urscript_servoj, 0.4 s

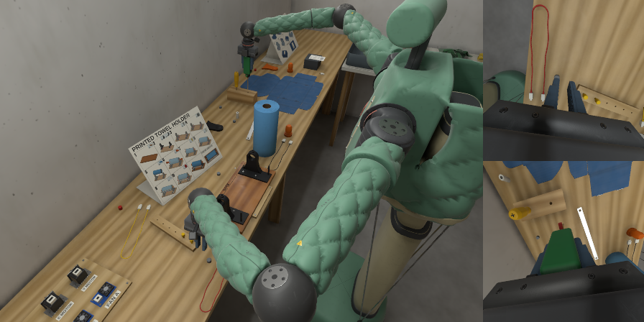R joints 102 58 -112 80 -80 79 -69, 863 -548 284, -1 3 -100, -100 2 1, 42. L joints 97 82 -123 121 69 -74 -45, 553 531 122, 0 17 -99, 100 0 0, 17. Torso joints 848. Base. Camera 146 1041 1098, 32 -67 -67, -90 -43 -1
servoj([1.7766, 1.0197, -1.9583, 1.3991, -1.3992, 1.3724, -1.2123]) # right
rq_move(158) # right
servoj([1.6911, 1.4307, -2.1432, 2.1182, 1.1981, -1.2899, -0.7905]) # left
rq_move(215) # left
set_torso([0.848])
set_base([0.000, 0.000, 0.0000])

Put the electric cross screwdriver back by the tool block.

servoj([1.7214, 0.9959, -1.9507, 1.2336, -1.3831, 1.3534, -1.3651]) # right
rq_move(181) # right
servoj([1.6897, 1.4307, -2.1442, 2.1180, 1.1963, -1.2878, -0.7897]) # left
set_torso([0.849])
set_base([0.000, 0.000, 0.0003])
